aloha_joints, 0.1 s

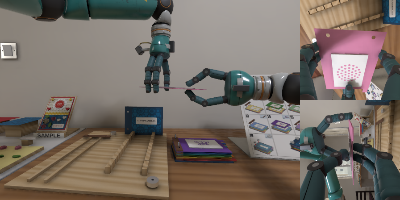R joints 90 3 -7 39 103 -76 100, 586 203 214, -22 98 1, 0 1 -100, 7, tips 0 -12 145, 12 12 147, -12 12 146. L joints 119 74 -79 85 -77 96 48, 567 295 218, 3 2 -100, 98 18 3, 109, tips 0 64 146, 12 -62 147, -12 -62 148. Torso joints 400. Base. Head 36 4. Camera 172 53 212, 81 58 -8, 58 -81 0
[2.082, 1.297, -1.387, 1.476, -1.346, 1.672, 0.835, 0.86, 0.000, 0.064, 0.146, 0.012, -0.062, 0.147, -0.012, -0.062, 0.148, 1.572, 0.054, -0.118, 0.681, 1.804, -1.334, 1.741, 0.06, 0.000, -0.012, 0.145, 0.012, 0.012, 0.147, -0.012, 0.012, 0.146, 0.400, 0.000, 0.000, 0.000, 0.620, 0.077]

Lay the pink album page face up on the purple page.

[2.082, 1.296, -1.387, 1.475, -1.346, 1.672, 0.835, 0.74, 0.000, 0.032, 0.147, 0.012, -0.039, 0.149, -0.012, -0.038, 0.150, 1.572, 0.054, -0.118, 0.681, 1.804, -1.334, 1.740, 0.20, 0.000, -0.022, 0.145, 0.012, 0.021, 0.147, -0.012, 0.021, 0.146, 0.400, 0.000, 0.000, 0.000, 0.619, 0.077]
